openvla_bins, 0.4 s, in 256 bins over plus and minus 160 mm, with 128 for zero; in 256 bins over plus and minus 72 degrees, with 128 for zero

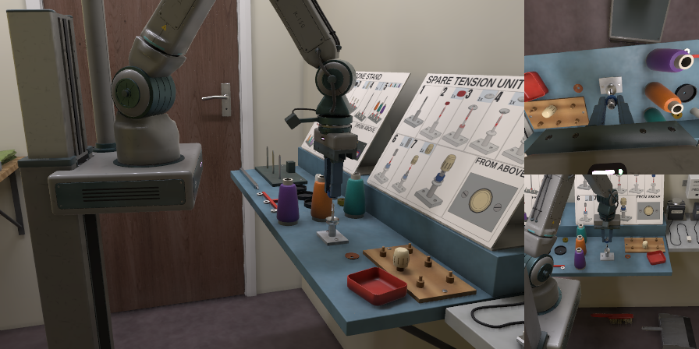R 146 30 901, 1 97 26, -25 -25 94, 20. Base. Camera 365, -1 -97 -25

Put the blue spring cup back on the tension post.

129 132 129 128 128 128 0 128 128 128
